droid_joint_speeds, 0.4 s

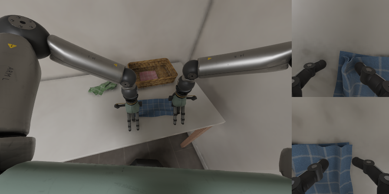R joints 109 32 -125 113 -60 5 -19, 481 -163 49, 1 1 -100, -99 -12 -1, 39, tips 0 -29 145, 23 103 129, 0 27 146, -23 102 129. L joints 108 19 -126 115 -56 4 8, 437 92 29, -1 0 -100, 99 11 -1, 48, tips 0 34 145, 23 -100 131, 0 -32 147, -23 -96 135. Torso joints 694. Base. Camera 131 3 613, 61 3 -79, 4 -100 0

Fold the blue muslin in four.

[0.08, 0.01, 0.04, 0.03, -0.08, 0.10, 0.02, 0.69, 0.000, 0.000, 0.000, 0.000, 0.000, 0.000, 0.000, 0.000, 0.000, 0.000, 0.000, 0.000, 0.20, 0.05, 0.07, 0.12, -0.06, 0.13, 0.08, 0.59, 0.000, 0.000, 0.000, 0.000, 0.000, 0.000, 0.000, 0.000, 0.000, 0.000, -0.008, -0.005, 0.000, 0.000, 0.000, 0.000]
